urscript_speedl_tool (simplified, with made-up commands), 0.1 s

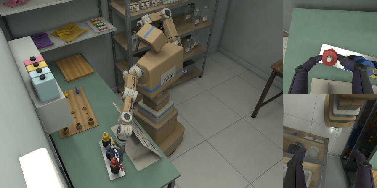R 0 1162 1891, 0 100 0, -68 0 -73, 126, tips 0 -74 146, 0 74 147. L -172 1274 778, -32 92 -25, -62 0 78, 35, tips 0 25 146, 0 -26 146. Base. Camera 1400, 0 68 73, 100 1 0

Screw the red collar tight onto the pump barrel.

right: speedl(in_tool([0.000, 0.000, 0.000, 0.00, 0.00, 0.00]), a=5)
right: rq_move(0)
right: set_thumb([0.000, 0.000, 0.000])
right: set_index([0.000, 0.000, 0.000])
left: speedl(in_tool([0.004, -0.004, -0.005, -0.03, 0.00, 0.03]), a=5)
left: rq_move(182)
left: set_thumb([0.000, 0.063, 0.015])
left: set_index([0.000, -0.090, 0.021])
set_base([0.000, 0.000, 0.00])
